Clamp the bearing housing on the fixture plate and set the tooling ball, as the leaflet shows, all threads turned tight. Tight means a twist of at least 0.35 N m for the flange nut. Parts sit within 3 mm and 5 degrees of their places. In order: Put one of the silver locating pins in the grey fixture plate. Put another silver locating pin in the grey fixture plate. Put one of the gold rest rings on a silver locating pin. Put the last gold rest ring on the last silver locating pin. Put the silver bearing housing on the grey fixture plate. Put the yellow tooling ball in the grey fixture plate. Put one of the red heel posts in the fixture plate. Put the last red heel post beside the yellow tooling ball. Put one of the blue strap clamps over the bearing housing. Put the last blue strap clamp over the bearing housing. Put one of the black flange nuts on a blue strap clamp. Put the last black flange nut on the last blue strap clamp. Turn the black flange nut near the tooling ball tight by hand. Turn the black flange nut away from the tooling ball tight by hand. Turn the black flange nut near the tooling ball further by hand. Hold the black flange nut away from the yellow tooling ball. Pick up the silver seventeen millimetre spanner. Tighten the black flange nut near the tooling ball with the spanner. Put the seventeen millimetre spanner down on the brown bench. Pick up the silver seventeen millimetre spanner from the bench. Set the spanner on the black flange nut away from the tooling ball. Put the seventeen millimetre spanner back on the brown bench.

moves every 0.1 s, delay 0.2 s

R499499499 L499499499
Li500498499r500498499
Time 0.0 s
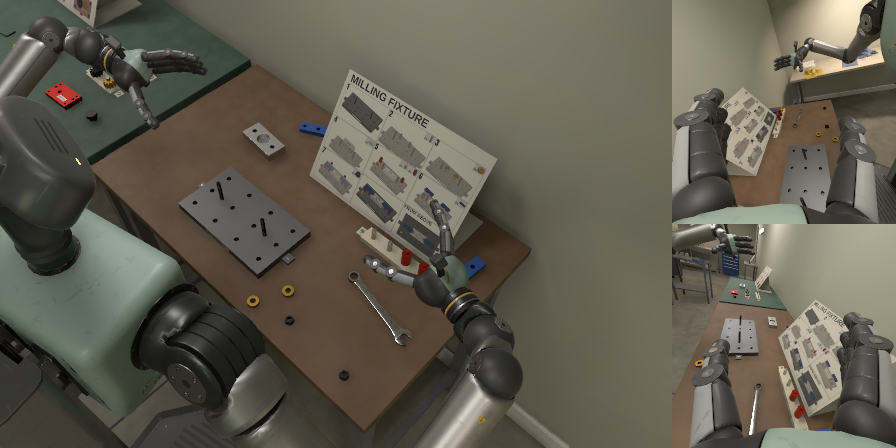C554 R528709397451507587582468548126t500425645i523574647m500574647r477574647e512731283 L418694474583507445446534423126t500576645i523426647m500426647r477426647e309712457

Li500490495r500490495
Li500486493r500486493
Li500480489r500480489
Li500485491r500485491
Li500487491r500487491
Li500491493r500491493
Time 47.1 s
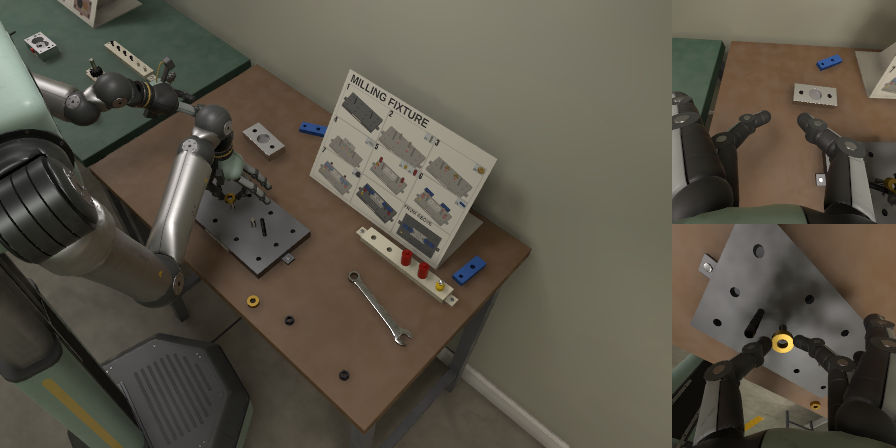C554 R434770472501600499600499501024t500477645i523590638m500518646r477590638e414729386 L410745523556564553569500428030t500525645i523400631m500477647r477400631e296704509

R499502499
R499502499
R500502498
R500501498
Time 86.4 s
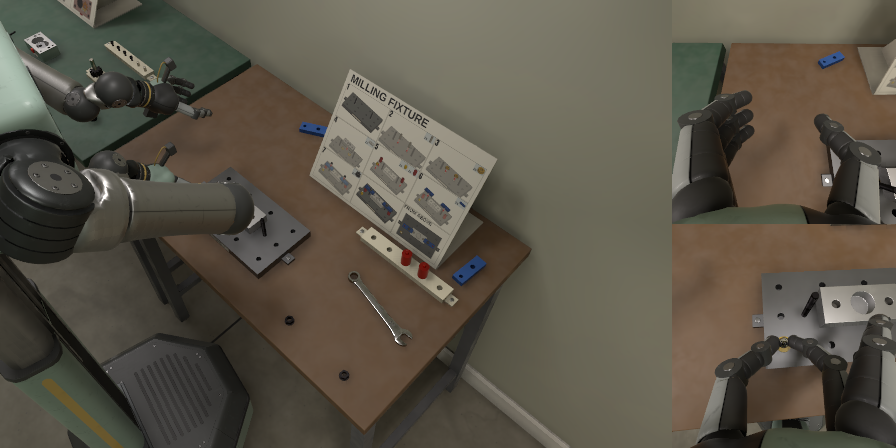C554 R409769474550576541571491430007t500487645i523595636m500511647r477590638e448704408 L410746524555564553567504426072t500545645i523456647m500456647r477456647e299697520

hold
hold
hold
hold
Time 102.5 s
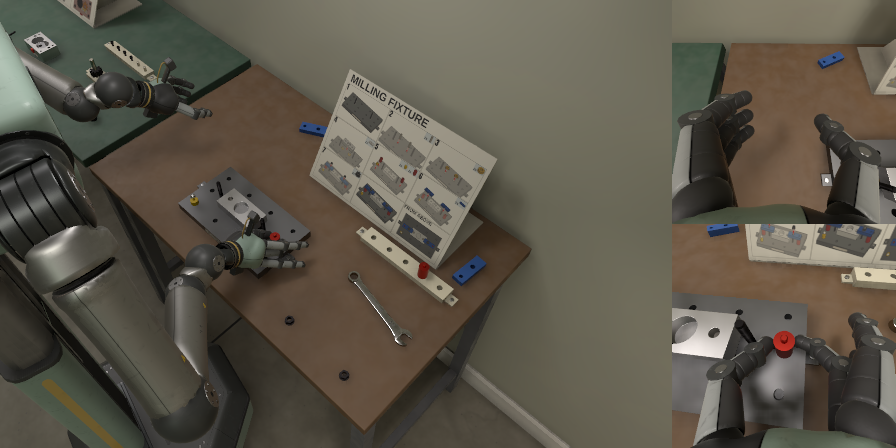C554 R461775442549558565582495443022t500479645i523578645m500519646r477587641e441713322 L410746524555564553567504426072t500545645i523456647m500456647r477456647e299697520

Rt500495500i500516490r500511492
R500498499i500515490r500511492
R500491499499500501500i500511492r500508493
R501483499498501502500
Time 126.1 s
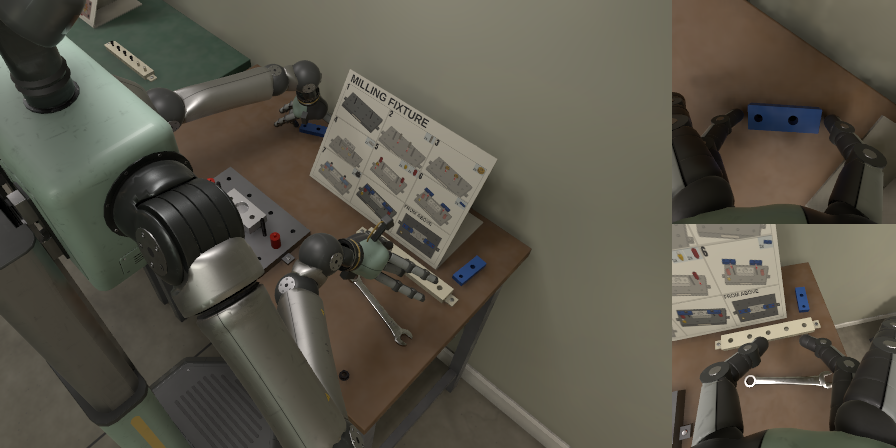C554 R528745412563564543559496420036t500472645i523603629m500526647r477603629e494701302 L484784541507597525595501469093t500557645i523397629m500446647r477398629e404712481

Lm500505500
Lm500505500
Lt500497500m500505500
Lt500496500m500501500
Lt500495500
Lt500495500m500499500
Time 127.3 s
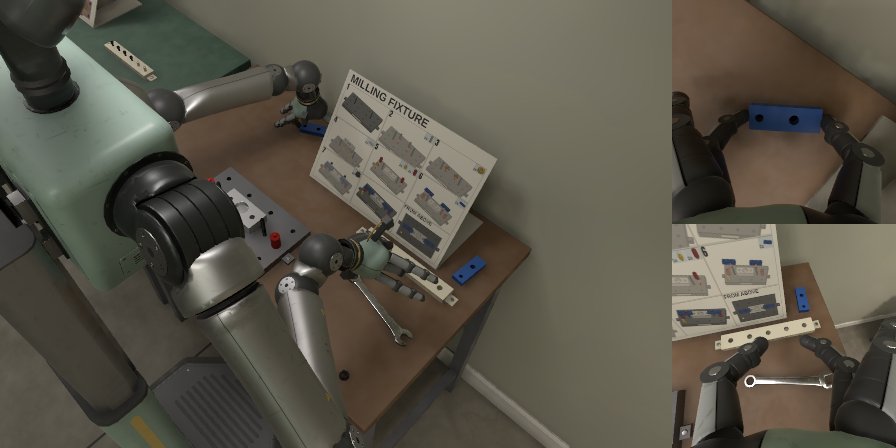C554 R528745412563564543559496420036t500472645i523603629m500526647r477603629e494701302 L484784541507597525595501469080t500552645i523402633m500454647r477402633e404712481

Li500507505r500507504
L499499500i500507504r500507504
L499493500r500507504
L498487499i500505503r500505503
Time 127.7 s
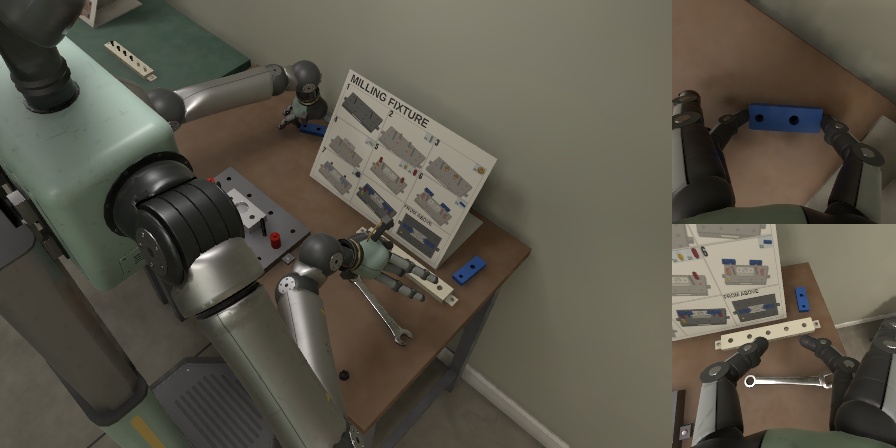C554 R528745412563564543559496420036t500472645i523603629m500526647r477603629e494701302 L484784541507597525595501469080t500551645i523408637m500454647r477409638e404712481

L493481494501500499500i500505503r500504503
L485478486501501498500
L476478476501502498500
L468480468501502499500
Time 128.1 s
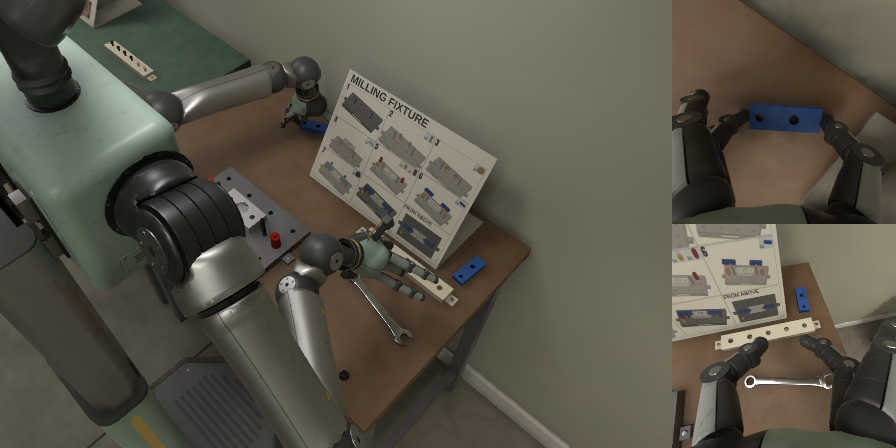C554 R528745412563564543559496420036t500472645i523603629m500526647r477603629e494701302 L483779540507596525595501469080t500551645i523415641m500454647r477416642e402714480

L463481463501502499500
L460481460501503498500
L459481458501503498500
L459480457501503499500e466514460
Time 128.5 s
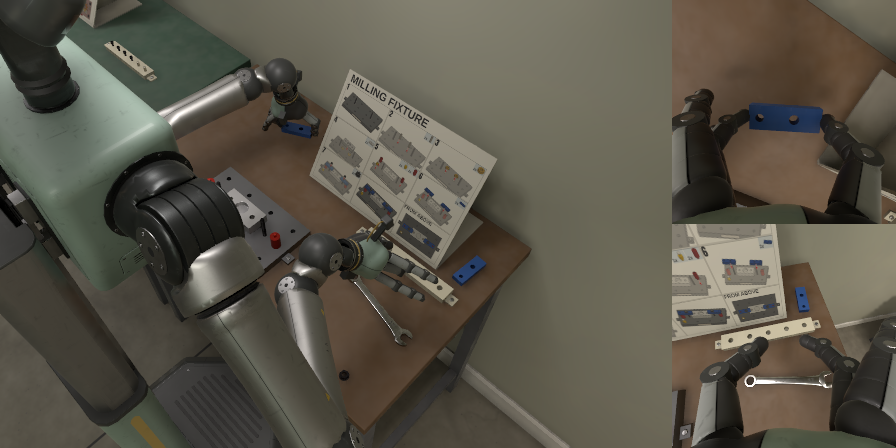C554 R528745412563564543559496420036t500472645i523603629m500526647r477603629e494701302 L471770527511596527594499466080t500551645i523417643m500454647r477417643e387725468

L459480457501504499500e469511458
L459482457501505499500e469507456
L458484456501507500500e469503453
L458485457500509501500e471498452
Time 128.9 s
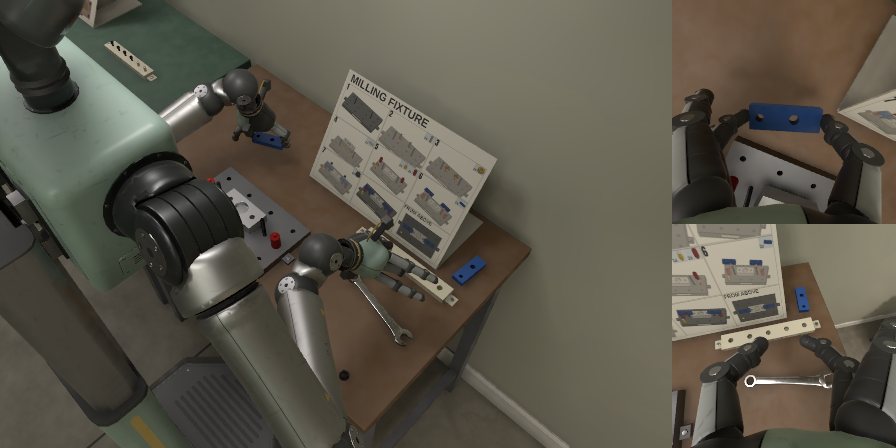C554 R528745412563564543559496420036t500472645i523603629m500526647r477603629e494701302 L453762509515595528592497461080t500551645i523417643m500454647r477417643e370732449

L461488459499513503500e476495449
L464492462499516504500e481491449
L469497467498517504500e486490454
L475501474498515504500e490490463
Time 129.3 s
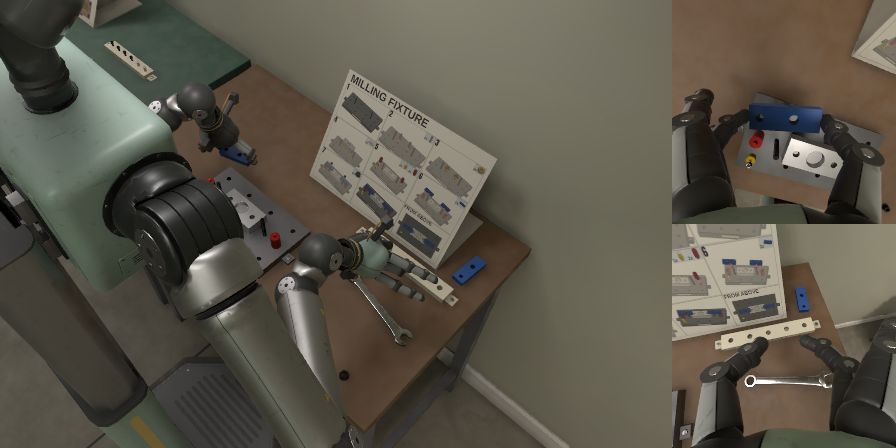C554 R528745412563564543559496420036t500472645i523603629m500526647r477603629e494701302 L436756490518595526585498448080t500551645i523417643m500454647r477417643e357732428

L485507484498510504500e493493480
L493511492499505503500e493497495
L497510498e494499502
L498506500e497500502
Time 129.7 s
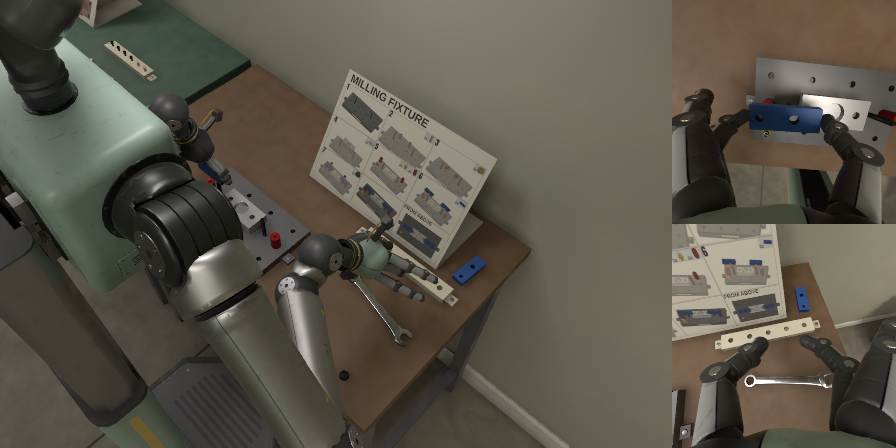C554 R528745412563564543559496420036t500472645i523603629m500526647r477603629e494701302 L425757478518596520572501431080t500551645i523417643m500454647r477417643e350727413

L499503500e498500501
L499502500e499500501
L499501499e499500500
Le499500500
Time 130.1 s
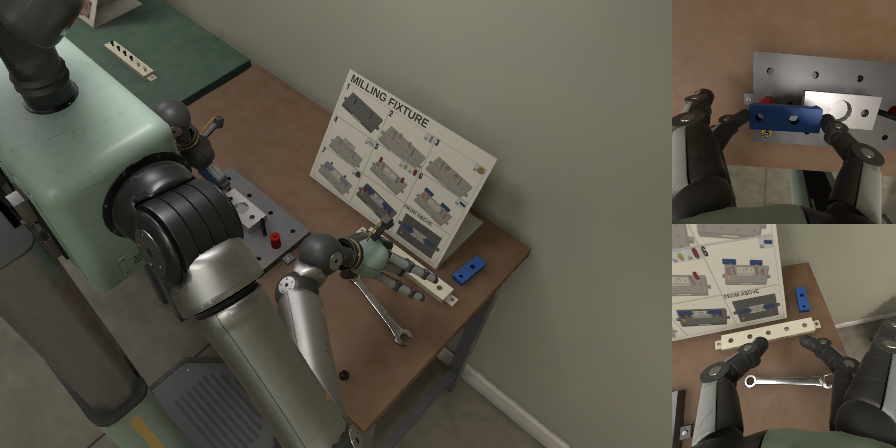C554 R528745412563564543559496420036t500472645i523603629m500526647r477603629e494701302 L425760478517597520572502430080t500551645i523417643m500454647r477417643e349727413

hold
hold
hold
L499499500
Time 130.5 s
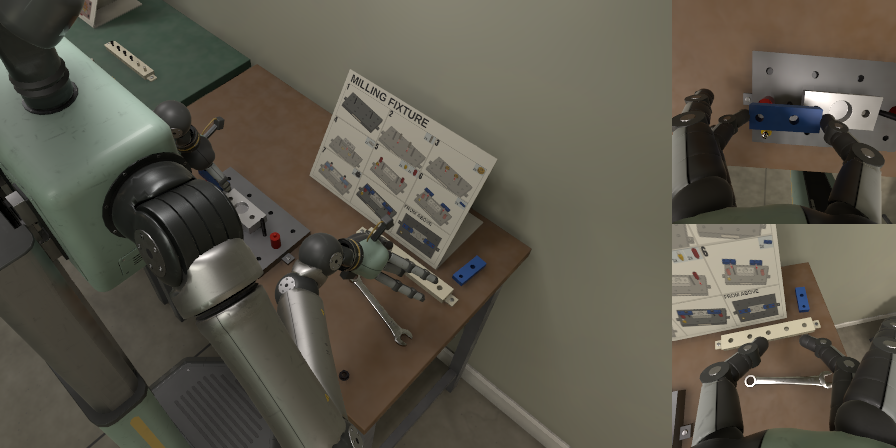C554 R528745412563564543559496420036t500472645i523603629m500526647r477603629e494701302 L425760478517597520572502430080t500551645i523417643m500454647r477417643e348727414

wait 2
L499499502499501500500
L499499503498501500500
L499500501
L499500500
L499500500
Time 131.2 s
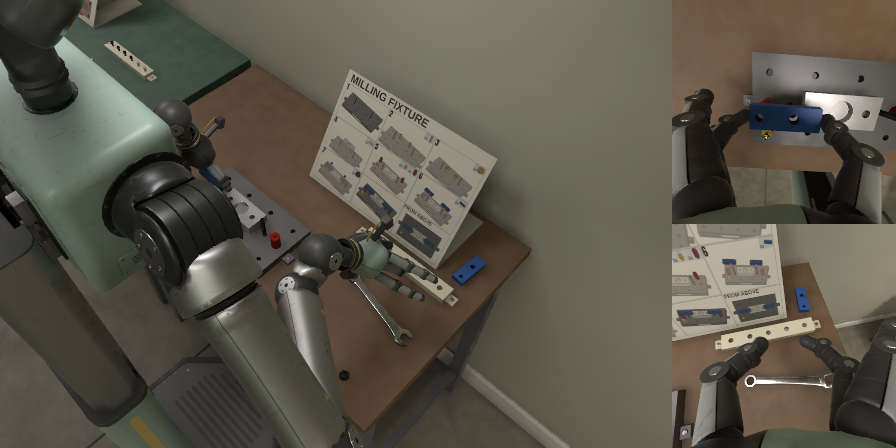C554 R528745412563564543559496420036t500472645i523603629m500526647r477603629e494701302 L425761479517597518571501430080t500551645i523417643m500454647r477417643e352727412

L498501500
L498501500
L498502499
L499502499
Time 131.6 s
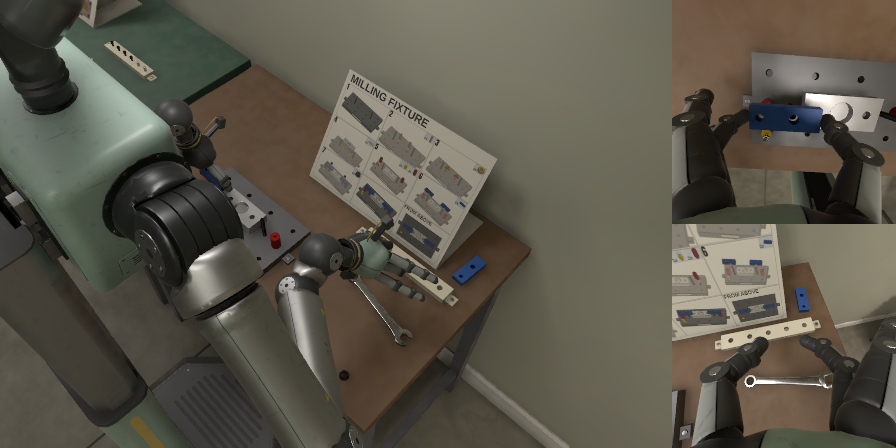C554 R528745412563564543559496420036t500472645i523603629m500526647r477603629e494701302 L425761479517597518571501430080t500551645i523417643m500454647r477417643e352727412

L499502500
hold
hold
hold
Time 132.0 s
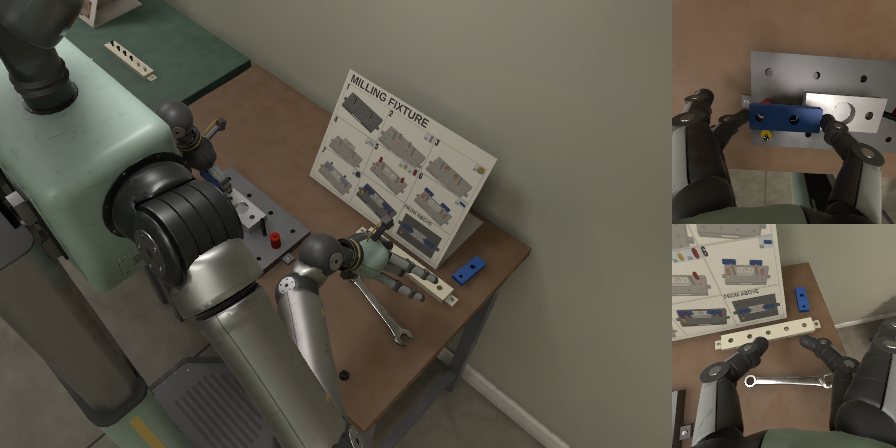C554 R528745412563564543559496420036t500472645i523603629m500526647r477603629e494701302 L425763479517597518571501430080t500551645i523417643m500454647r477417643e350727413

L498503499
L498508499
L499509500
L499508500
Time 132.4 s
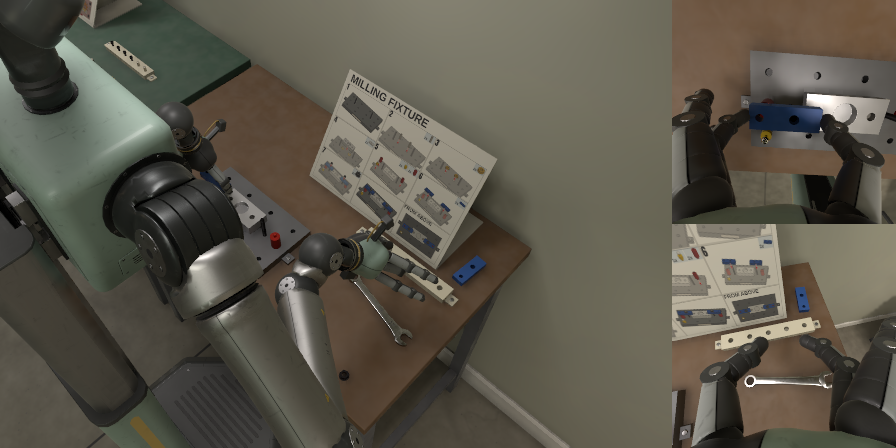C554 R528745412563564543559496420036t500472645i523603629m500526647r477603629e494701302 L425765479517597518571501430080t500551645i523417643m500454647r477417643e349727414

L499508500
L498507500t500495500m500507500
L499505500t500498500m500502500
L499502500t500501500m500499500
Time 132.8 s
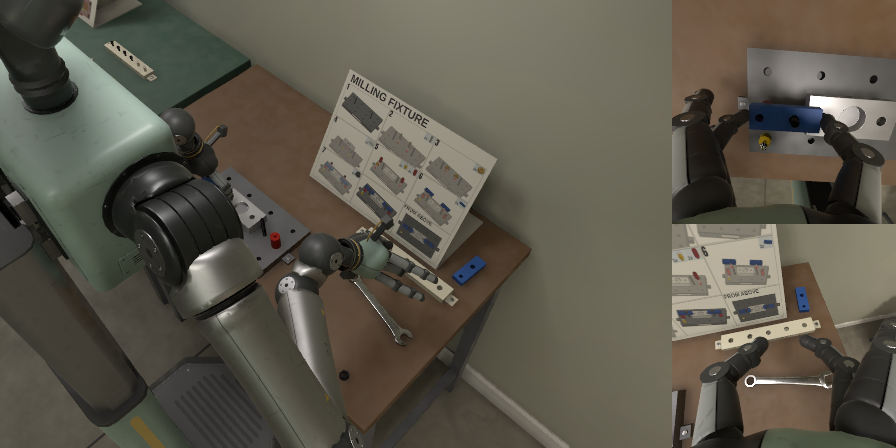C554 R528745412563564543559496420036t500472645i523603629m500526647r477603629e494701302 L425768479517597518571501430080t500551645i523417643m500454647r477417643e346727416

hold
L499501500t500501500m500499500
Lt500501500
Lt500504500m500497500
Lt500508500i500494496m500492500r500494496
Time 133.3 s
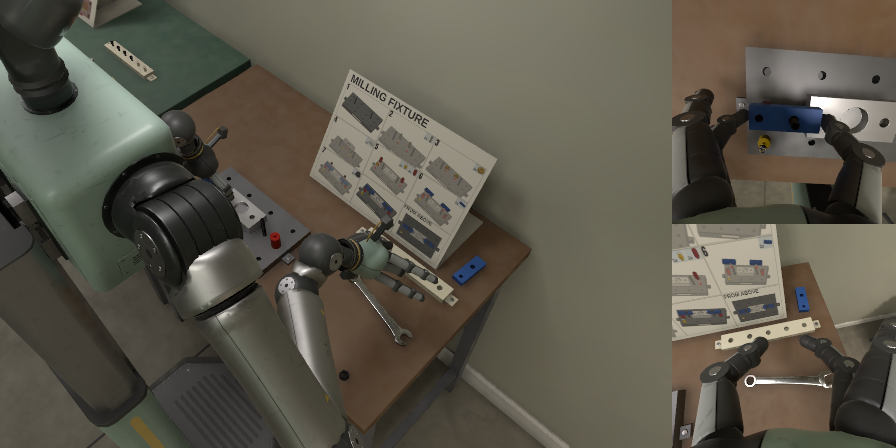C554 R528745412563564543559496420036t500472645i523603629m500526647r477603629e494701302 L425769479517597518571501430083t500552645i523417643m500452647r477417643e345727417

Lt500509500i500487492r500488492
Lt500509500i500487491r500487491
Lt500508500i500488492r500488491
Lt500508500i500492493r500491493
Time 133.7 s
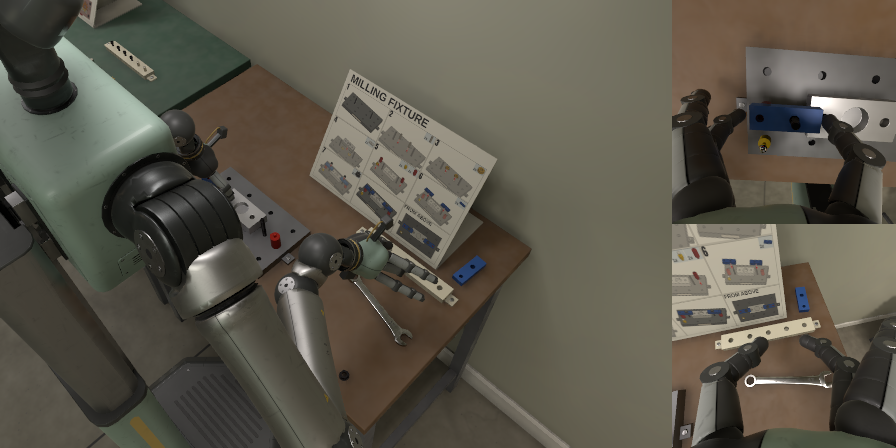C554 R527745412563564543559496420036t500472645i523603629m500526647r477603629e494701302 L425769479517597518571500430092t500555645i523412640m500446647r477412640e346727416

R500500500t500498500m500502500 L500500498i500494495
R505501500502503502500t500495500m500506500 L500492498501501499500t500508499r500496497
R510502499504507505500t500491500m500509500 L500483501503500497500t500501499i500496496
R515504500506510507500t500489500m500511500 L502476506506499493500t500496500i500496496
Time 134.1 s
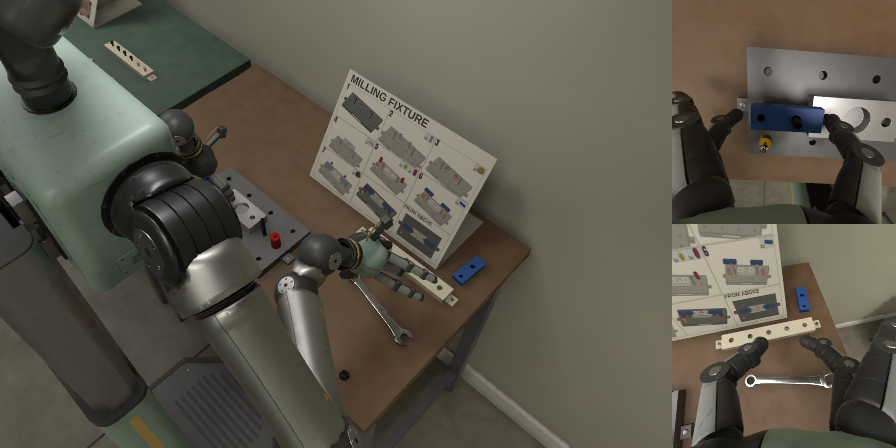C554 R527745412563564543559496420036t500472645i523603629m500526647r477603629e494701302 L425769479517597517571500430099t500560645i523401632m500444647r477400631e346727416

R517506500507512508500t500488500m500511500 L504473512509499490500t500495500
R512504500505509507500t500488500m500512500 L504481513508499491500e479498518
R507502500503506505500t500487500m500512500e497500498 L502490511505499493500e482498520
R505502500502504503500t500487500m500512500e497502499 L502494509504498494500e479497527
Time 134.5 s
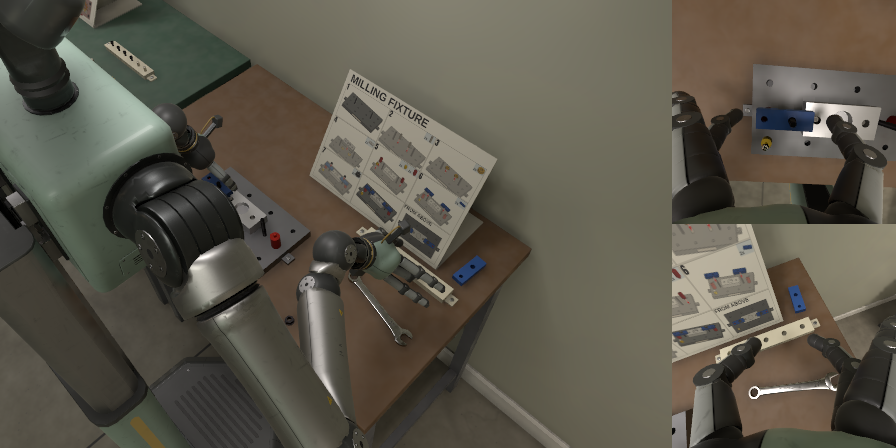C554 R534747412563567540547508412057t500462645i523603629m500537647r477603629e495699301 L427760482526593526571499430098t500560645i523401632m500444647r477398629e342726417

R505501500503504502500t500487500m500512500 L503494508504499495500e474494539
R505502500503504503500 L503494508504499495500e471490548
R505501500502504503500 L505493508504499494500e468483563
R504502500502504503500 L505494508504500494500
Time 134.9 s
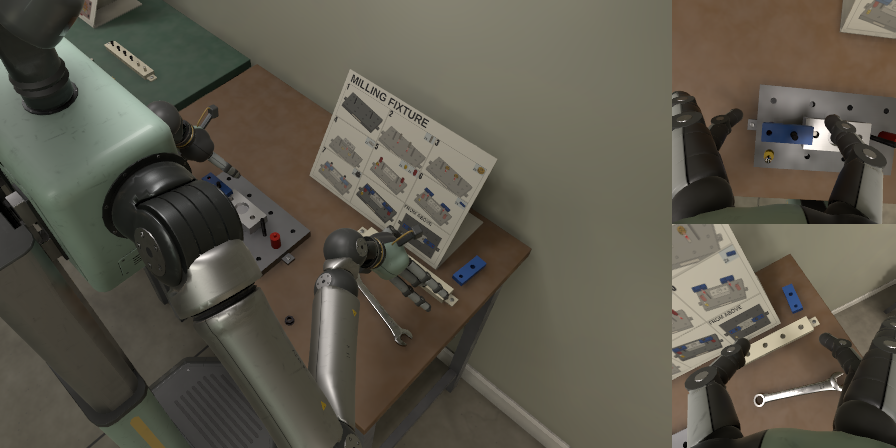C554 R538749412562569538540514409085t500448645i523603629m500551647r477603629e493700301 L429756486533588533573498431097t500558645i523401633m500444647r477398629e332725430

R505501500502504503500 L508494505504501494500
R506501500502504503500 L511493501503501494500e489454595
R506502500502504503500 L501496507503499495500e498446585
R507503499503505503500e490512508 L496497511504498496500e504451566
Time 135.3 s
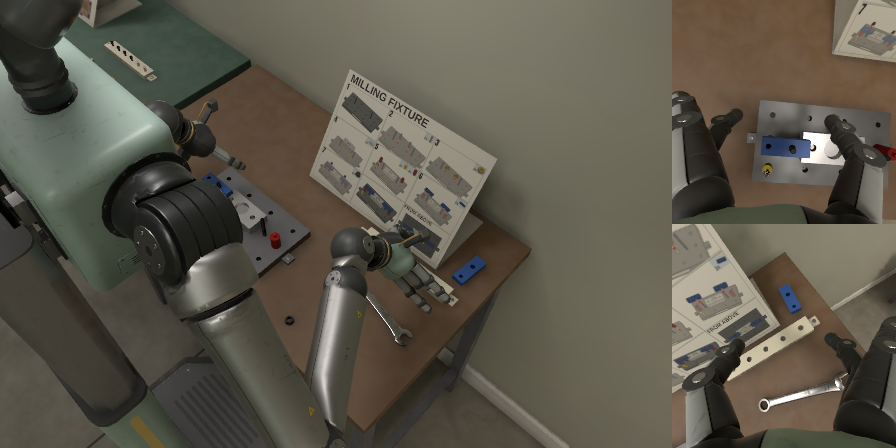C554 R540750412561571536533519408094t500444645i523603629m500555647r477603629e488705302 L432754489540583538573496432097t500558645i523401633m500444647r477398629e319713464

R508503499503507504500e488515512 L494496514505497496500e509463545
R509503499503507505500e484520518 L495495513505497496500e512479528
R509503500503507505500e481522521 L496494514505497496500e511492514
R509504501503507505500 L497494514505497496500
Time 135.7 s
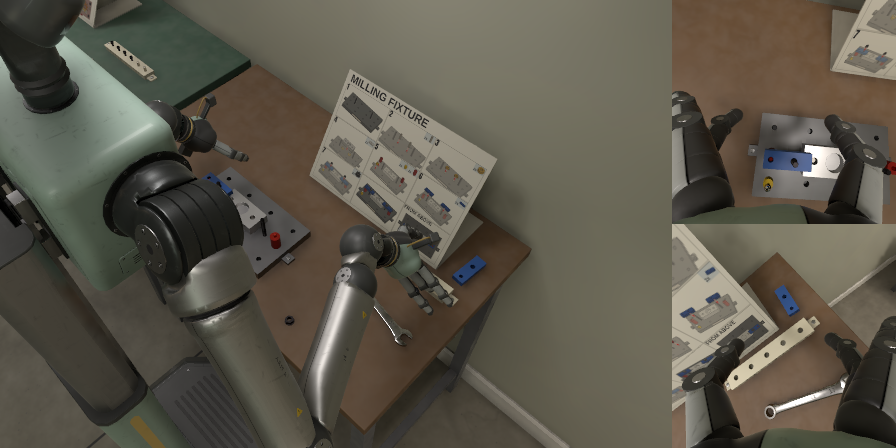C554 R544751412560572534524524406095t500443645i523603629m500556647r477603629e483711306 L432752494544578544575495434097t500558645i523401633m500444647r477398629e321693494

R509504501503507505500 L498494514505497496500
R511504501503508506500 L498493515505496496500
R518508503503514511500 L495492521506495497500
R525512506503520515500e479530580 L491491526506494497500
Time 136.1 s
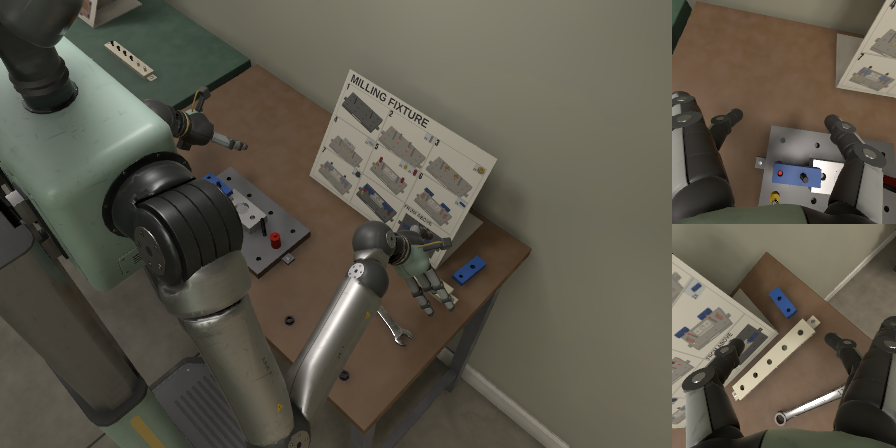C554 R548753413557576531512530405095t500443645i523603629m500556647r477603629e475720315 L430749500546572551577496437097t500558645i523401633m500444647r477398629e324692497

R526515512502523518500e494518581 L491493525505494498500
R526516515501524520500 L493494520504495499500
R526516515500524521500 L496496510
R527516514498524521500 L498498502
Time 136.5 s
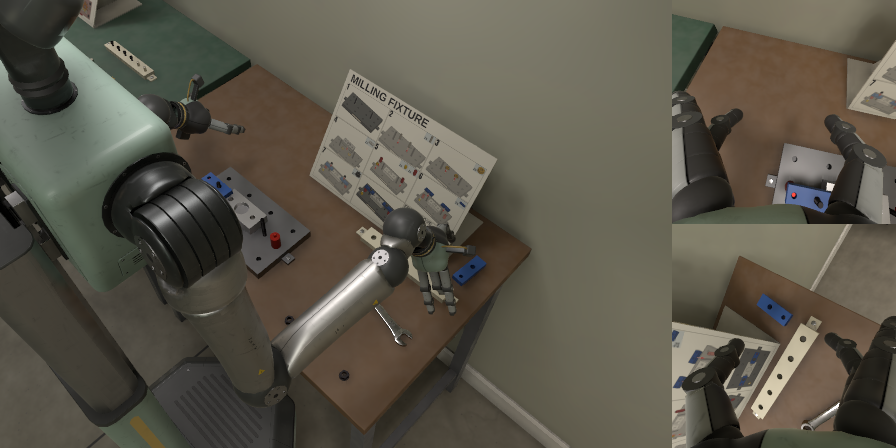C554 R558758416547586521480533408095t500443645i523603629m500556647r477603629e467731346 L428746510545566560582497443097t500558645i523401633m500444647r477398629e324691497

R525515513498522520500 L500499498501500500500
R522514512498520518500
R517513511498516516500
R514511509498513513500
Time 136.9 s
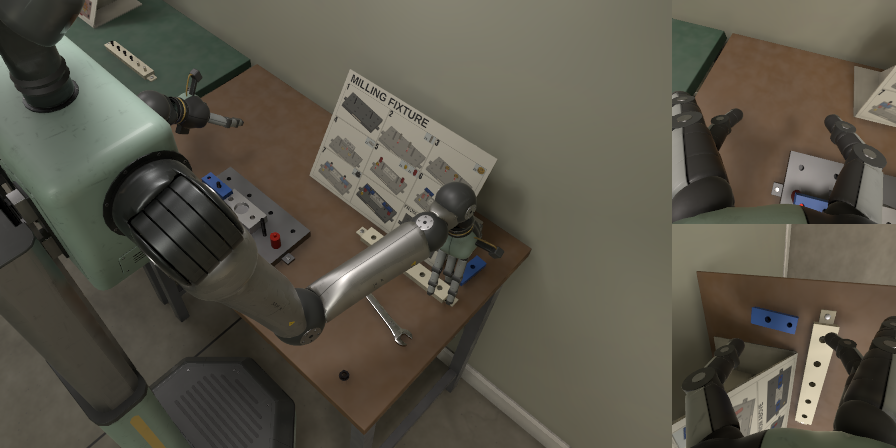C554 R569766422522597507441519422095t500443645i523603629m500556647r477603629e483726368 L427745514543565563583498444097t500558645i523401633m500444647r477398629e323691497

R508511506498509510500e524478523
R503512502497504507500e516483518
R500509499e510489511
R500502499499500500500e504495504
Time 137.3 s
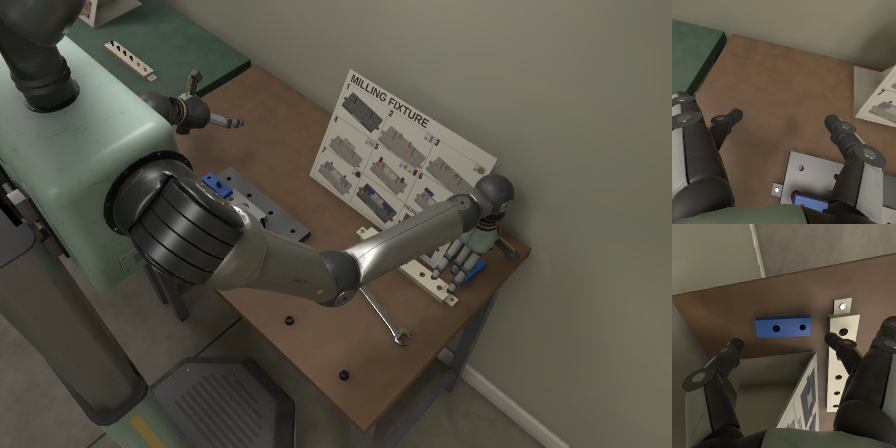C554 R576772427502600501424502435095t500443645i523603629m500556647r477603629e496716381 L427745514543564563583498444097t500558645i523401633m500444647r477398629e324691497

R499499499
hold
R500500499500500500500
R500500499
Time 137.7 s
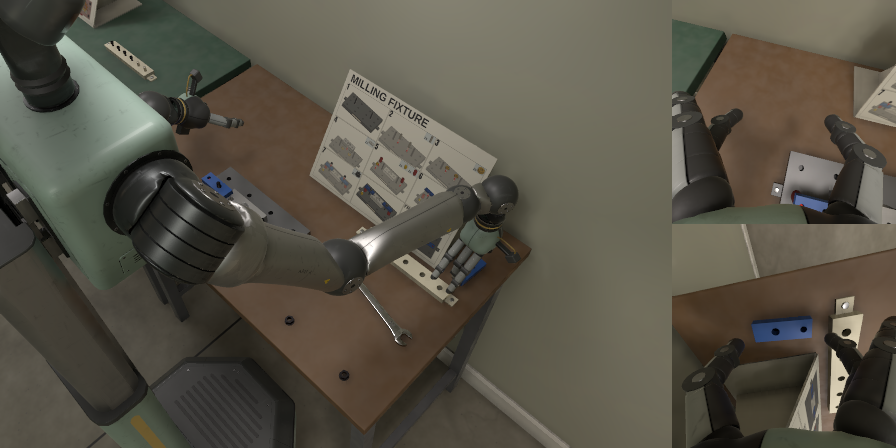C554 R576774427499600499423498436095t500443645i523603629m500556647r477603629e498713383 L427745513543564563583498444097t500558645i523401633m500444647r477398629e324691497

hold
hold
hold
hold
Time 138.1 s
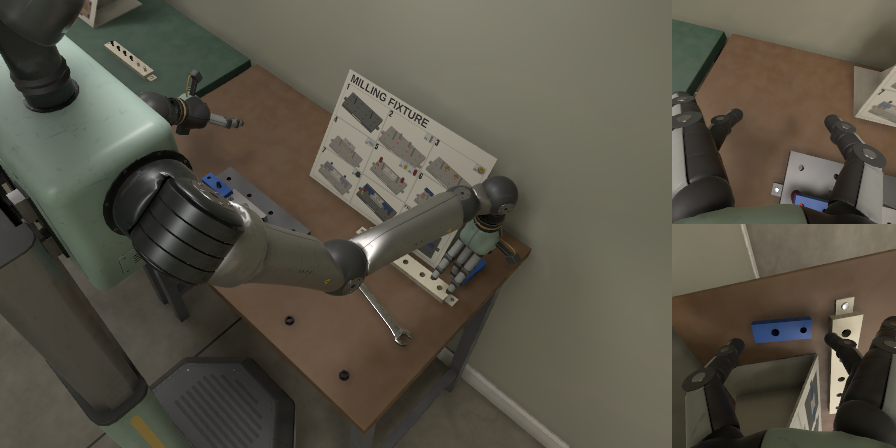C554 R576775427499600499423498436095t500443645i523603629m500556647r477603629e498713383 L427745514543564563583498444097t500558645i523401633m500444647r477398629e324691497

hold
R500499499 L500499497
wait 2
R500499498
hold
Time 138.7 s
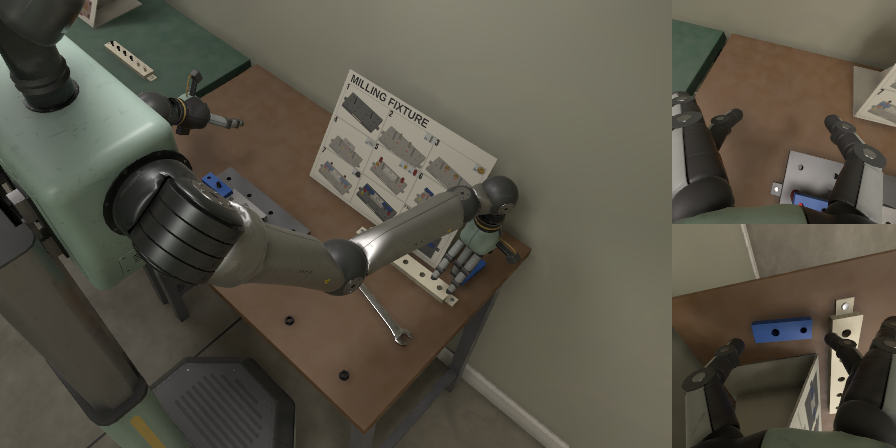C554 R576775427499600499423498436095t500443645i523603629m500556647r477603629e498713383 L427745513543564563583498444097t500558645i523401633m500444647r477398629e324691497

R500501500
R501507501500499500500
R501512502
R500514501500499500500
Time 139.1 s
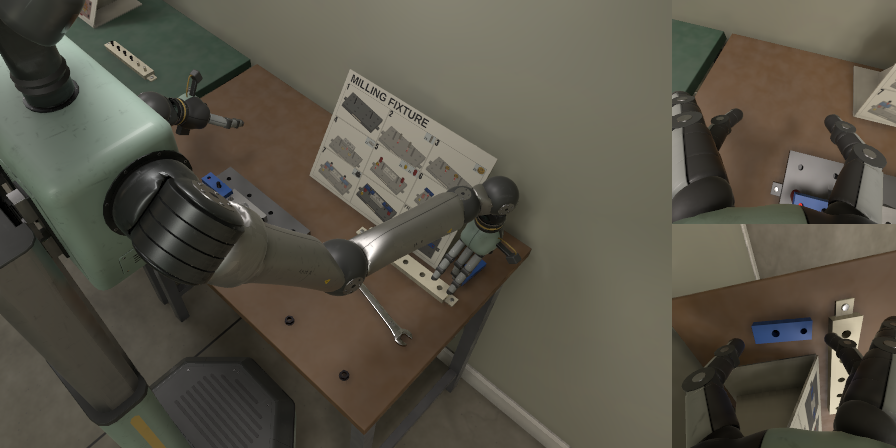C554 R576775427499600499423498436095t500443645i523603629m500556647r477603629e498713383 L427745513543564563583498444097t500558645i523401633m500444647r477398629e324692497

R500513500
R500509500
R499505500
R499502499
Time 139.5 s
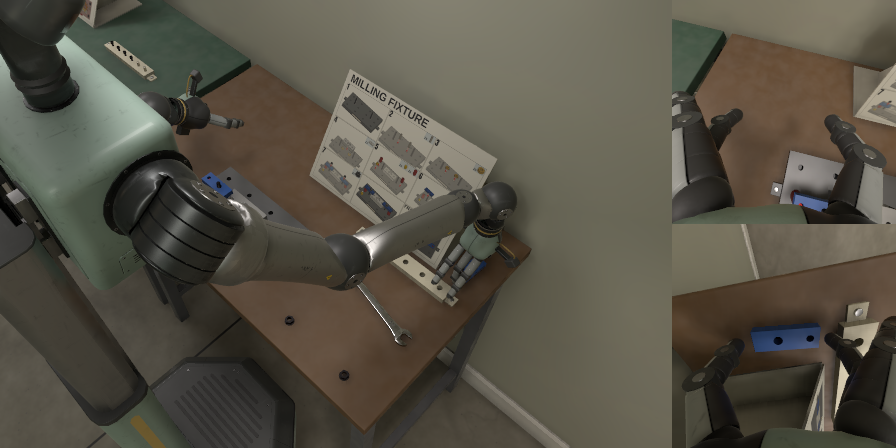C554 R577781427499600498424498435095t500443645i523603629m500556647r477603629e499711385 L427745513543564563583498444097t500558645i523401633m500444647r477398629e324692497

hold
hold
Rt500504500m500498500
Rt500506500m500496500
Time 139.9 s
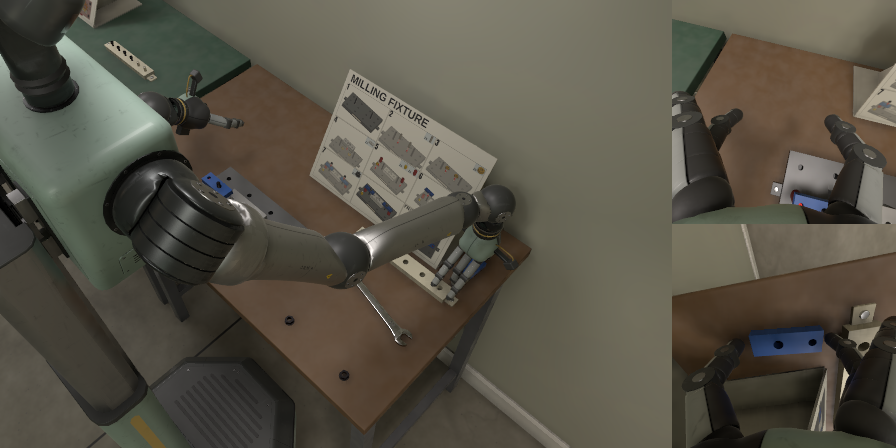C554 R577783428499600499424498435095t500443645i523603629m500556647r477603629e499711385 L427745513543564563583498444097t500558645i523401633m500444647r477398629e324692497

hold
Rt500503500m500496500
Rm500496500
Rt500501500m500501500
Rt500502500m500501500
Rt500503500
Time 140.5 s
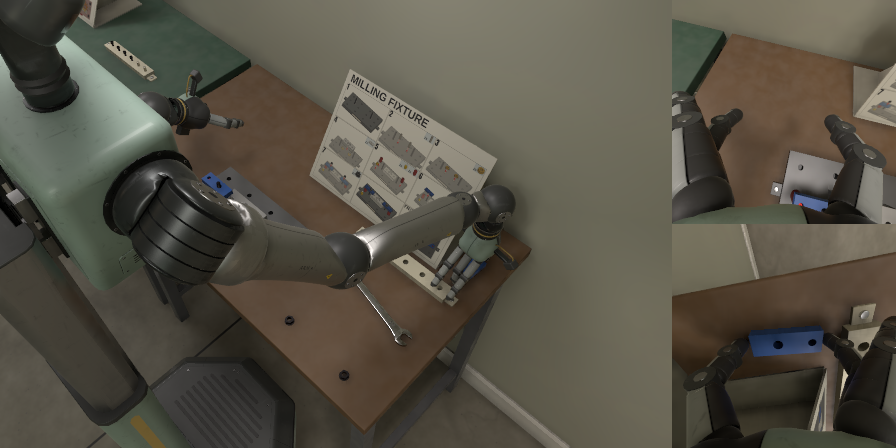C554 R577783427499600499424498435086t500448645i523603629m500552647r477603629e499711385 L427745513543564563583498444097t500558645i523401633m500444647r477398629e324692497

Rt500503500
Rt500503500
hold
Rt500502500
hold
hold
Rt500502500
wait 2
Rt500499500m500495500r500499501
Rt500503500i500496503m500491500r500495504
Ri500493506r500494505
Rt500505500m500492500r500494505
Ri500494505m500492500r500494505
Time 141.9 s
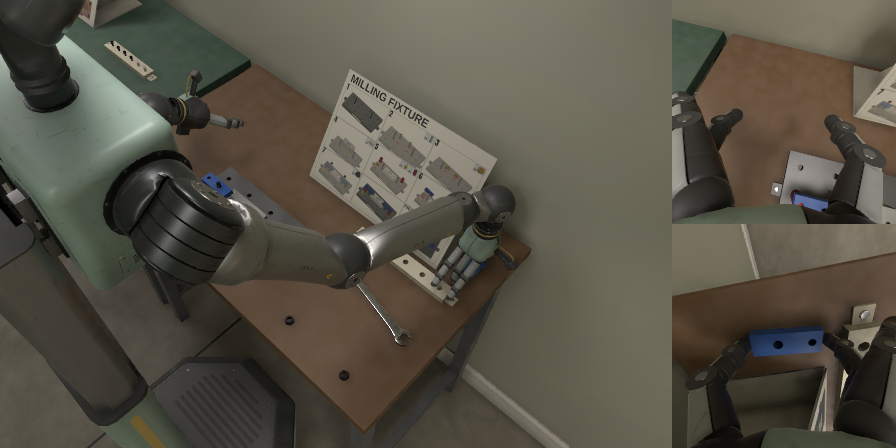C554 R577783427499600499424498435081t500452645i523602630m500551647r477601630e499711385 L427745513543564563583498444097t500558645i523401633m500444647r477398629e324692497

Ri500494504r500494505
Rt500505500r500493505
Ri500497502r500493504
R500497499i500495503r500495503
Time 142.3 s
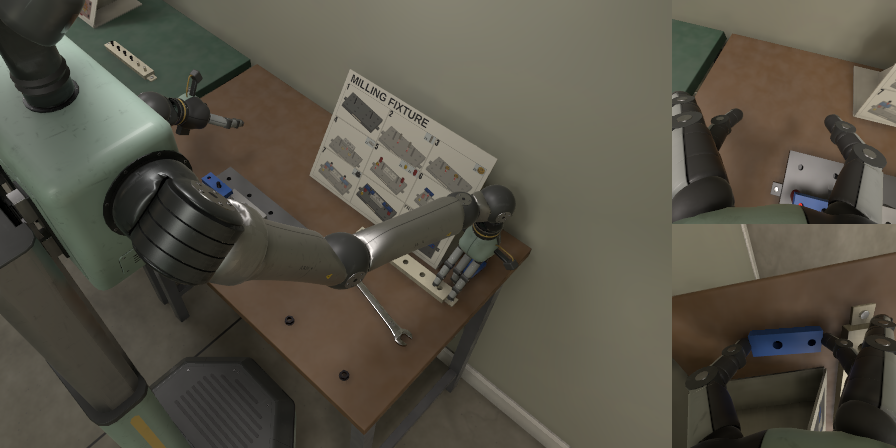C554 R577783427499600499424498435080t500452645i523594637m500550647r477594636e499711385 L427745513543564563583498444097t500558645i523401633m500444647r477398629e324692497

R500492499501500498500i500494504m500492500r500494504
R500485499503500496500t500506500i500495503r500493504
R499478498504500493500
R498471498506500489500
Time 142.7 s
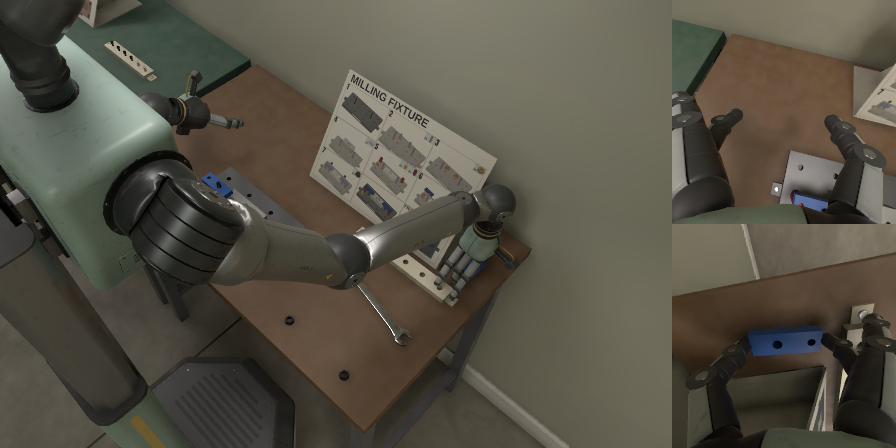C554 R577781428500600499424499435080t500452645i523588640m500550647r477589639e499712385 L427745513543564563583498444097t500558645i523401633m500444647r477398629e324692497

R497467498509500484500i500498501r500497501
R497464497511500481500
R497460496511500480500
R498459497510500482500
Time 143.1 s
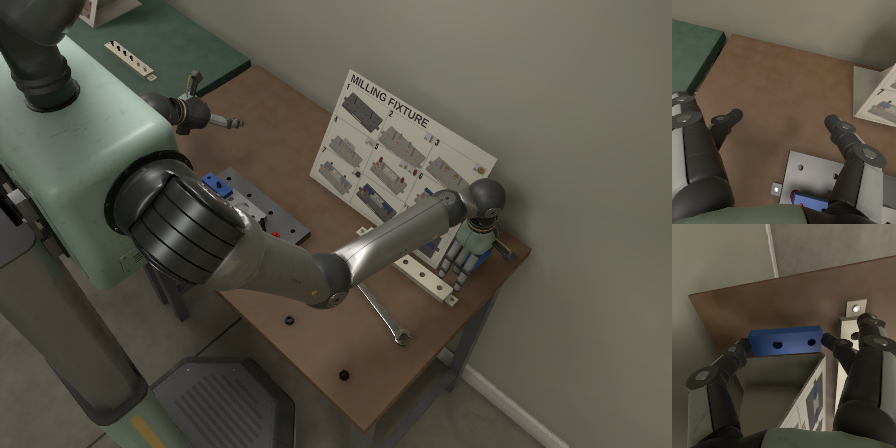C554 R577768427520597511426522436080t500453645i523585642m500550647r477583642e485723376 L427745513543564563583498444097t500558645i523401633m500444647r477398629e324692497

R499464498508500487500
R499470499505500492500t500505500i500498501m500491500
R500478499503500495500
R500485499
